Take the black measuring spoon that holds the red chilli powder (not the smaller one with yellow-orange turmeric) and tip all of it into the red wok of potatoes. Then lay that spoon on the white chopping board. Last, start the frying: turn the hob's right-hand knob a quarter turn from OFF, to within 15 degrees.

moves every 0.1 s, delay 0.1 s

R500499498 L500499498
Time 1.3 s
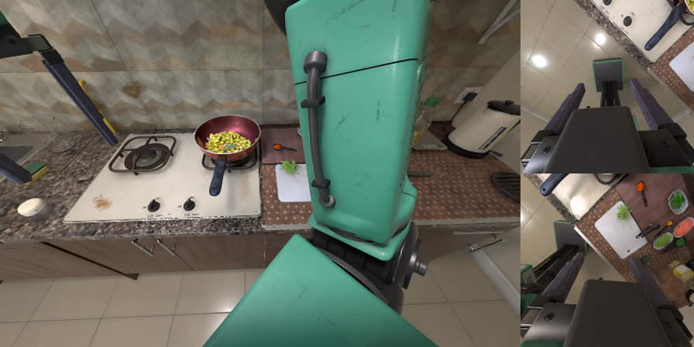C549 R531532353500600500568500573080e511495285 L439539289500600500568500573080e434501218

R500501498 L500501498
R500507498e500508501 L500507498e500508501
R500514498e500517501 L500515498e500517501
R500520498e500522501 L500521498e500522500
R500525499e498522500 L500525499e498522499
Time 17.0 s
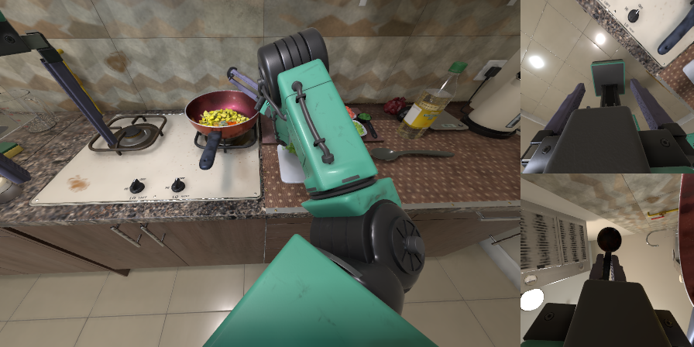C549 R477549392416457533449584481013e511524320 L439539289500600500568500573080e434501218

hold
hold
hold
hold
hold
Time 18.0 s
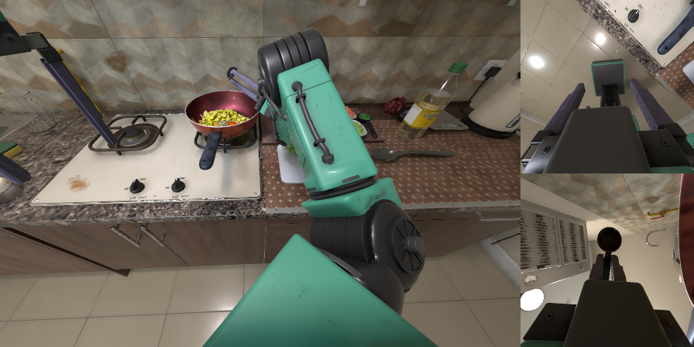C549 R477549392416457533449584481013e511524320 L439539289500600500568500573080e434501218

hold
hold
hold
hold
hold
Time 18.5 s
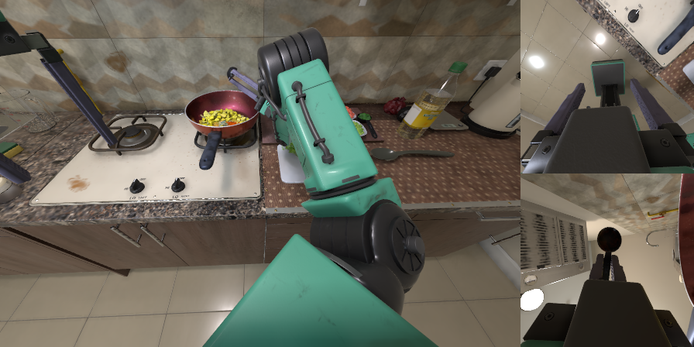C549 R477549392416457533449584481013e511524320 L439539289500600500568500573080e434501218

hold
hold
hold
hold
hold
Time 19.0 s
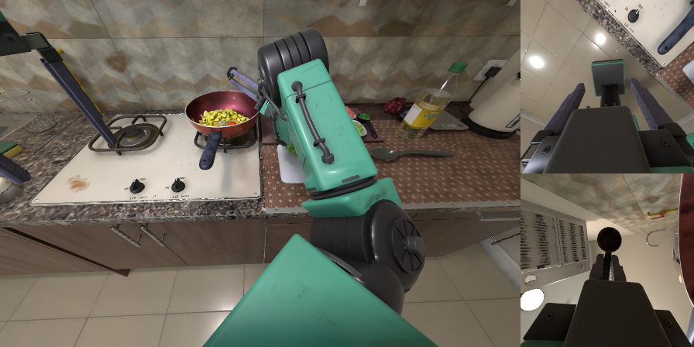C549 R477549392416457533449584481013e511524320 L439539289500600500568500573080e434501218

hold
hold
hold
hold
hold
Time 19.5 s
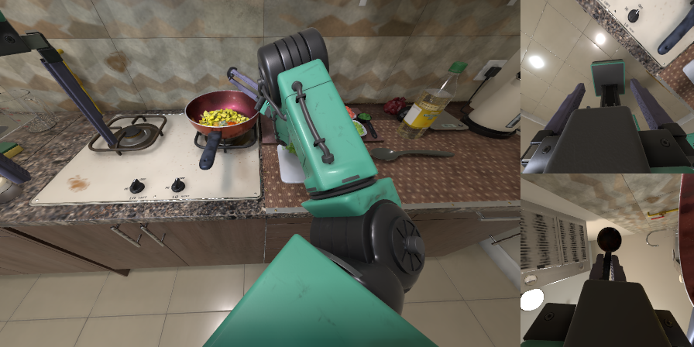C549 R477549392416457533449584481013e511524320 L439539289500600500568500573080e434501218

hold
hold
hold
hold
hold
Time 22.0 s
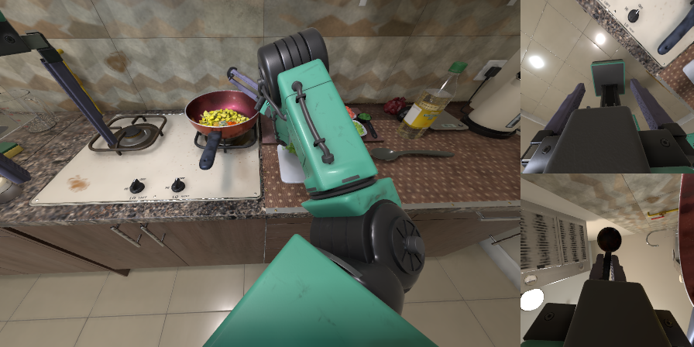C549 R476549392416457533450585481013e511524320 L439539289500600500568500573080e434501218

R501502496501500483500
R501503495502500477500
R503505494503500471500
R506508492503500466500
R510511488503500464500
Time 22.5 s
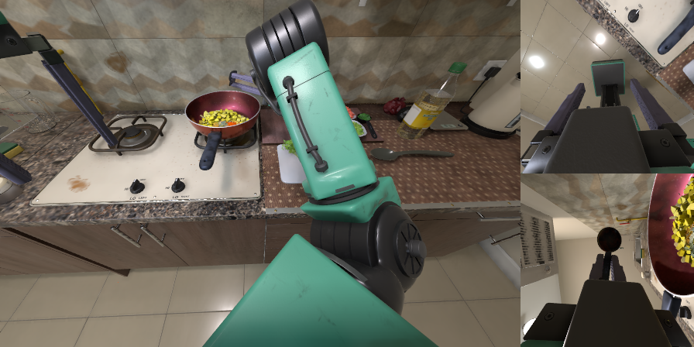C549 R478552390405494532488598485013e508517315 L439539289500600500568500573080e434501218

R515514485503500464500
R521516481504499464500
R526517477503499464500
R532517472503500464500
R537517467503499464500
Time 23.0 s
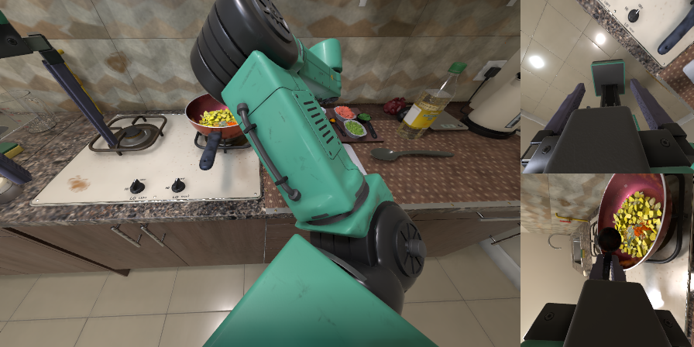C549 R488561381421552533552585491013e495514303 L439539289500600499568500573080e434501218

R541518465505495465500
R542519467508489468500
R539520474511480476500
R534519481512472483500
R531519485512468487500
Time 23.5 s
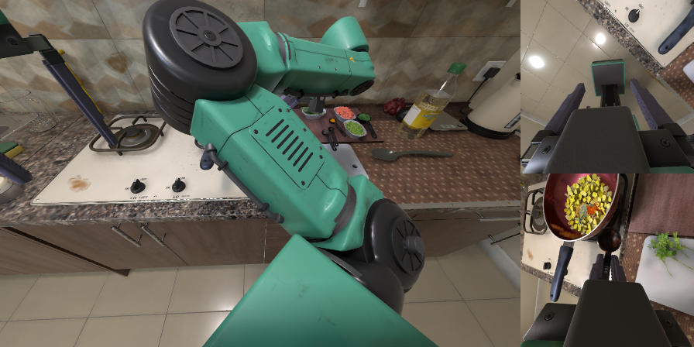C549 R510571366452581533587545518013e485517294 L439539289500600500568500573080e435501219

R530519486513468488500
R530518485514468488500
R530517484514468488500
R530516485513468488500
R530517486513468488500
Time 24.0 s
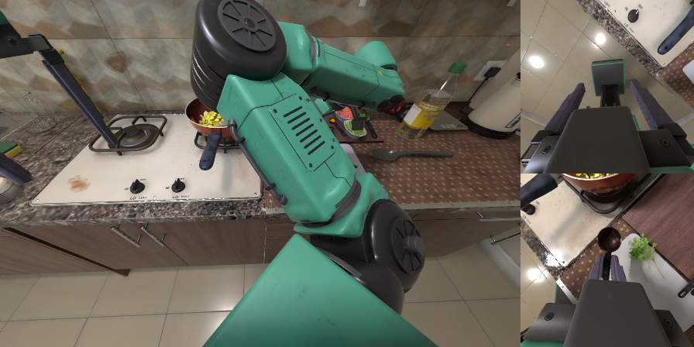C549 R526581358452584525567516573013e492516303 L439539289500600500568500573080e434501218

R530517486513468488500
R529517486513469488500
R526521487512473489500
R521526489510477491500
R513534493506485494500
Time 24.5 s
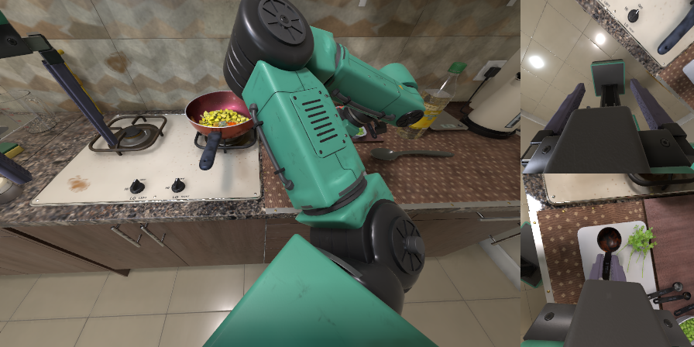C549 R540592352458588520519487597013e500516310 L439539289500600500568500573080e434501218

R506539496503493497500 L500501500500501500496
R502534498 L499507507501505500500
R501523499 L497515516502510501487
R500514499 L495525527503516501500
R500508499501500500513 L494532536504521502490
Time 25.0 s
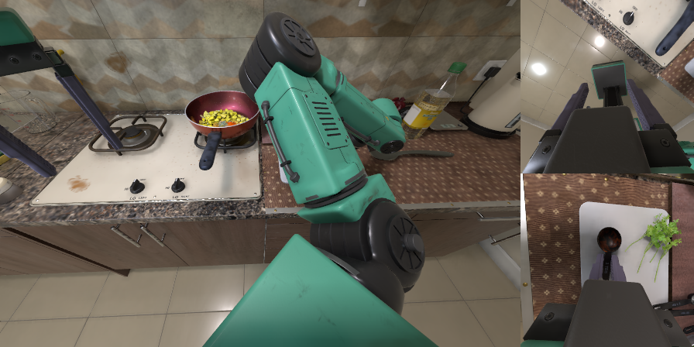C549 R543608351459589519508483598013e505521316 L438544294500600501575499566067e433502220

R499503499 L494536541504524502500
R500499499 L494537543505525502490e503523531
R500489498 L494538543505525502500e506526531
R500478498 L494538542505524502494e507529532
R500467498 L495539537505521502500e507530529
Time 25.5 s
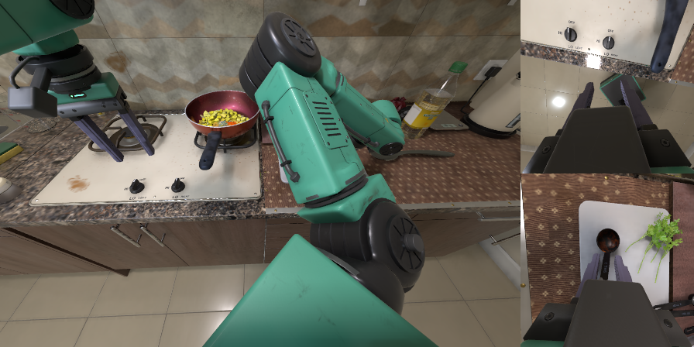C549 R543607350459589520508482598026e505521316 L435563316499600508596499527041e434514236

R500460499 L495541531504517502500e507531523
R500458498 L496542522503511501500e505526516
R500459498 L498542514503506501500
R500466498 L500537507
R500476498 L500529503
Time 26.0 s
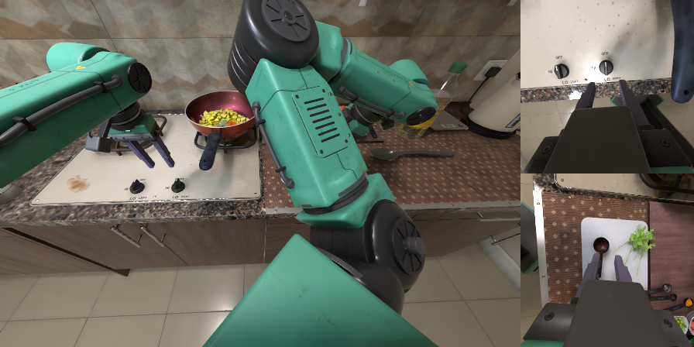C549 R543587350459589520508482598026e502515310 L433586330500599513600500504041e436528247

R500487499 L500516501
L500505499500500500500
hold
hold
hold
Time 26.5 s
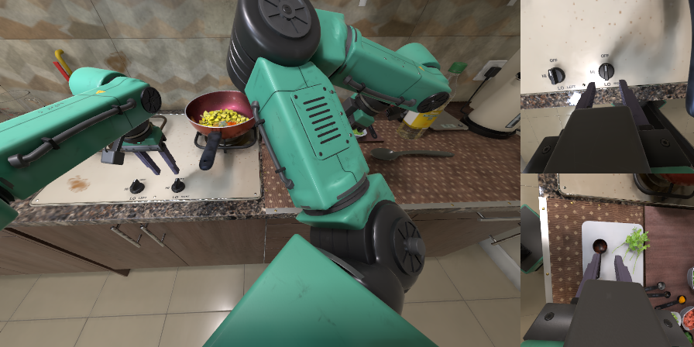C549 R543582351459589520508482598026e501514308 L433592331500599513600500504041e435532248

hold
L500498498
L500498497
hold
hold
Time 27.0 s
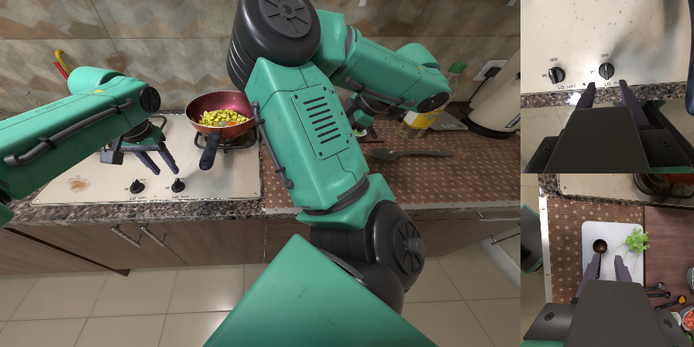C549 R543583351459589520508482598026e501514309 L433592330500599513600500505041e434531248

hold
hold
hold
hold
hold
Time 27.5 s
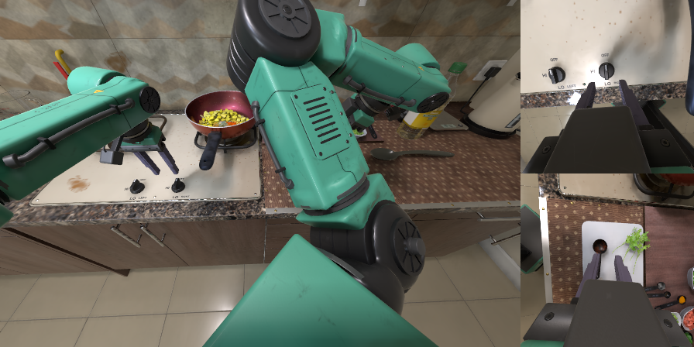C549 R543583351459589520508482598026e501514309 L433592330500599513600500505041e434531247

hold
hold
hold
hold
hold
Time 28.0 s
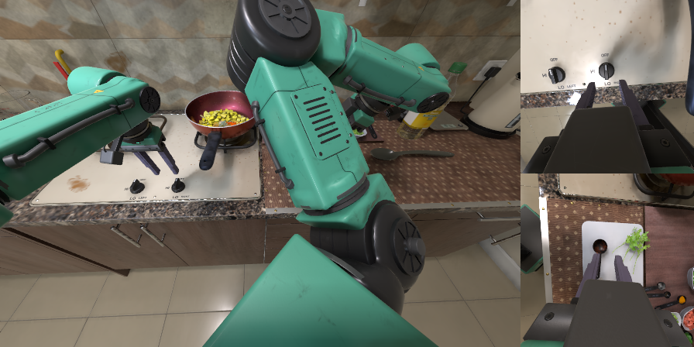C549 R543583351459589520508482598026e501514309 L433592330500599513600500504041e434531247

hold
hold
hold
hold
hold
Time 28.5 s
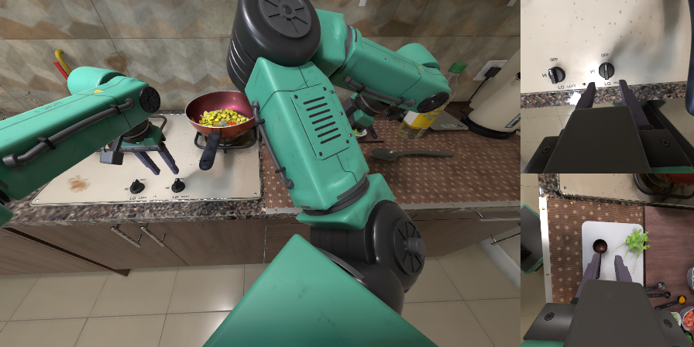C549 R543583351459589520508482598026e501514309 L433592330500599513600500504041e434531247

hold
hold
hold
hold
hold
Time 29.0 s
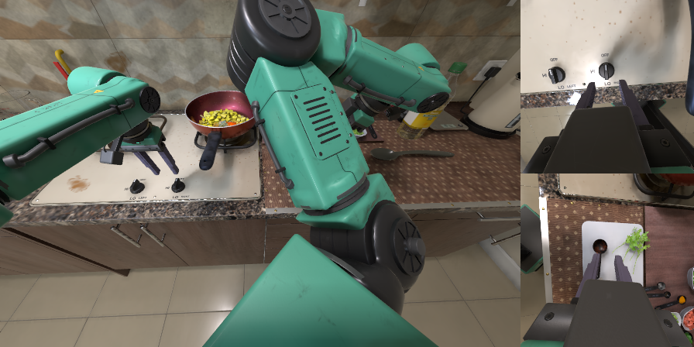C549 R543583351459589520508482598026e501514309 L433592330500599513600500504041e434531247

hold
hold
hold
hold
hold
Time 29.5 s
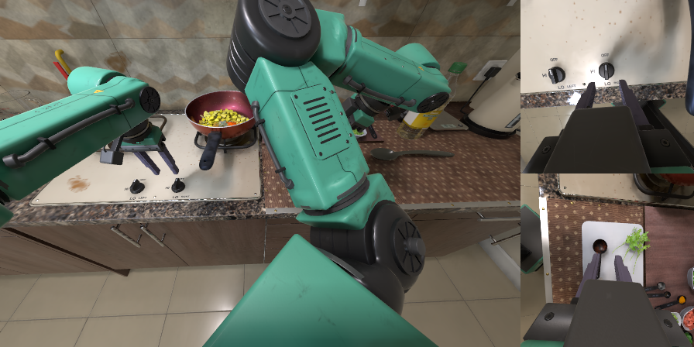C549 R543583351459589520508482598026e501514309 L433592330500599513600500504041e434531247

hold
hold
hold
hold
hold
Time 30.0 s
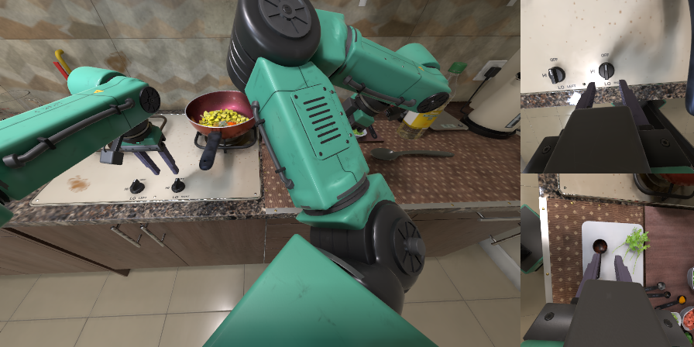C549 R543583351459589520508482598026e501514309 L433592330500599513600500504041e434531247

hold
hold
hold
hold
hold
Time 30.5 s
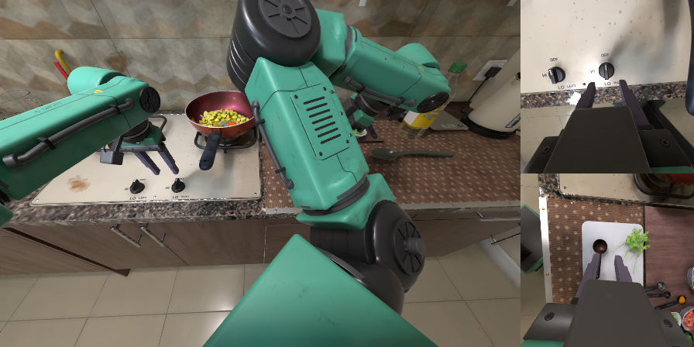C549 R543583351459589520508482598026e501514309 L433592330500599513600500504041e434531247

hold
hold
hold
hold
hold
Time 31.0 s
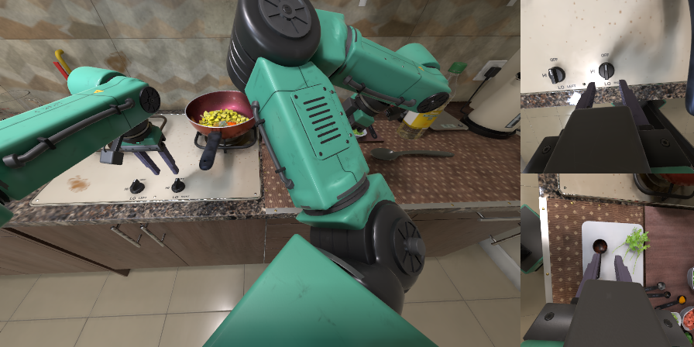C549 R543583351459589520508482598026e501514309 L433592330500599513600500504041e434531247

hold
hold
hold
hold
hold
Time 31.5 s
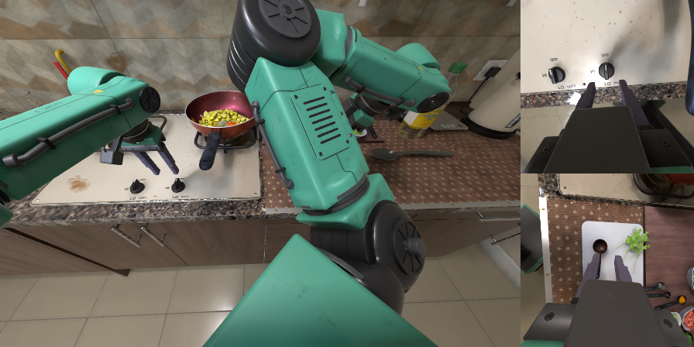C549 R543583351459589520508482598026e501514309 L433592330500599513600500504041e434531247

hold
hold
hold
hold
hold
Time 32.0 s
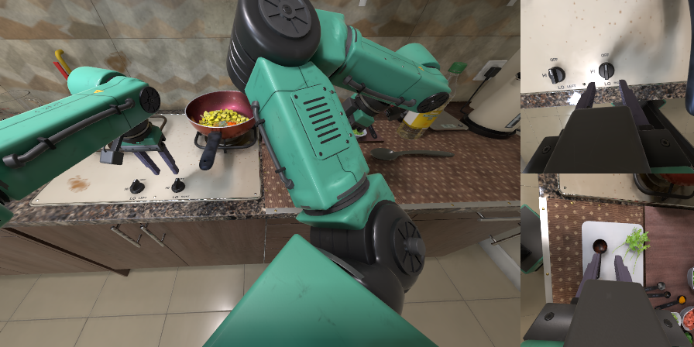C549 R543583351459589520508482598026e501514309 L433592330500599513600500504041e434531247

hold
hold
hold
hold
hold
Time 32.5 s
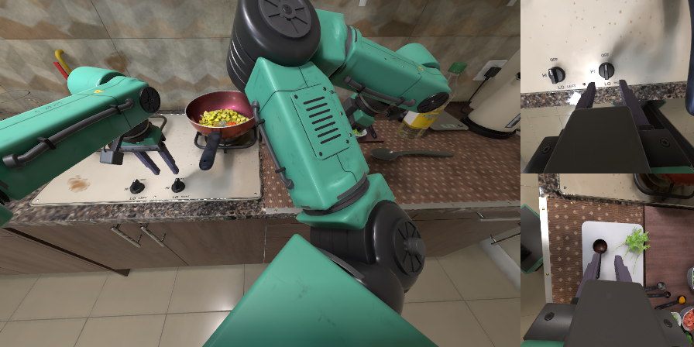C549 R543583351459589520508482598026e501514309 L433592330500599513600500504041e434531247

hold
hold
hold
hold
hold
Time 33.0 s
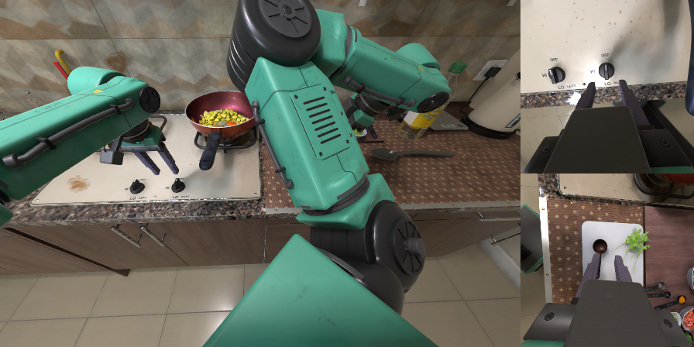C549 R543583351459589520508482598026e501514309 L433592330500599513600500504041e434531247

hold
hold
hold
hold
hold
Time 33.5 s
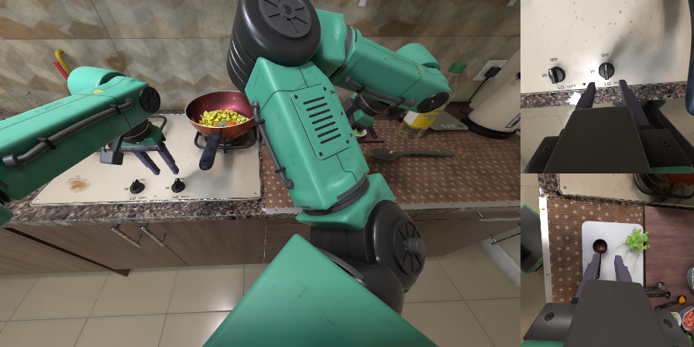C549 R543583351459589520508482598026e501514309 L433592330500599513600500504041e434531247

hold
hold
hold
hold
hold
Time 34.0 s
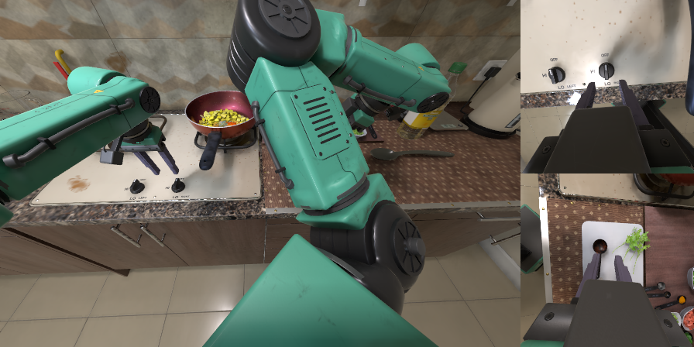C549 R543583351459589520508482598026e501514309 L433592330500599513600500504041e434531247

hold
hold
hold
hold
hold
